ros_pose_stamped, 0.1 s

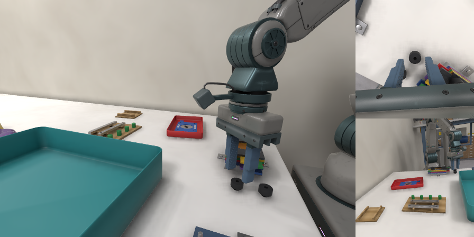R 383 204 46, -1 -1 -100, 64 -77 0, 37. Base. Camera 416 521 231, 28 -92 -28, -96 -29 2
pose: {position: {x: 0.3825, y: 0.2039, z: 0.0458}, orientation: {x: 0.941, y: 0.339, z: -0.005, w: 0.001}}
gripper: {position: 0.0373}
base: {forward: 0.0000, left: 0.0000, turn_left: 0.000}

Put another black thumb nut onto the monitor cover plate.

pose: {position: {x: 0.3820, y: 0.2032, z: 0.0257}, orientation: {x: 0.941, y: 0.338, z: -0.006, w: 0.001}}
gripper: {position: 0.0378}
